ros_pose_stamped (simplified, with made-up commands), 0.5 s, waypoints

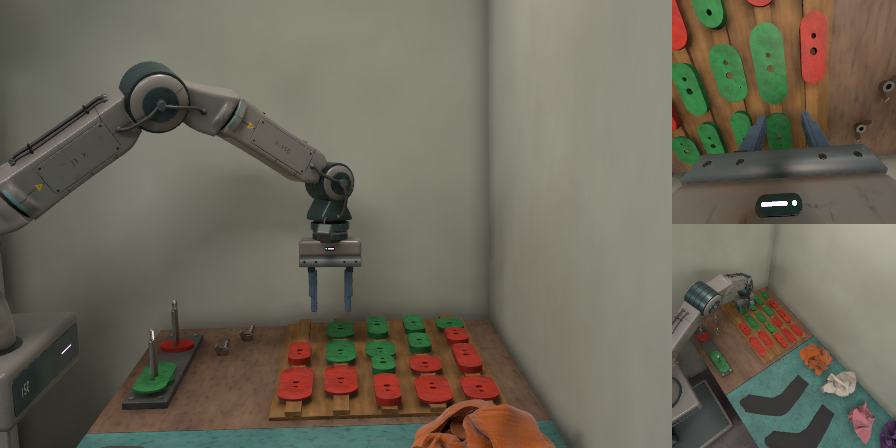R 629 224 83, -2 -3 -100, -100 1 2, 49. Base. Camera 655 -1321 478, -1 99 -16, 100 0 -3
pose: {position: {x: 0.6287, y: 0.2244, z: 0.0827}, orientation: {x: 0.704, y: -0.710, z: 0.002, w: 0.017}}
gripper: {position: 0.0494}
base: {forward: 0.0000, left: 0.0000, turn_left: 0.000}

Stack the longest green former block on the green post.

pose: {position: {x: 0.7143, y: 0.2847, z: 0.0482}, orientation: {x: 0.704, y: -0.710, z: -0.003, w: 0.002}}
base: {forward: -0.0002, left: 0.0000, turn_left: 0.000}
